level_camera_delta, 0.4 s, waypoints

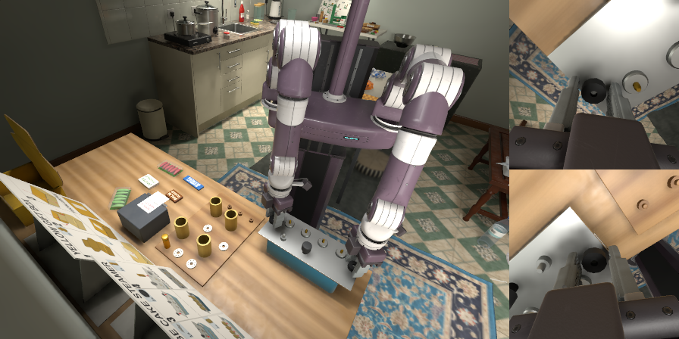R 102 645 535, 0 100 -1, -44 1 90, 37. L 317 647 381, 0 100 0, -10 0 99, 37. Base. Camera 746, 4 64 77, 100 -6 0

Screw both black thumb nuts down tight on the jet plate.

R500500500501392501500 L499501500500392500500 B500500500
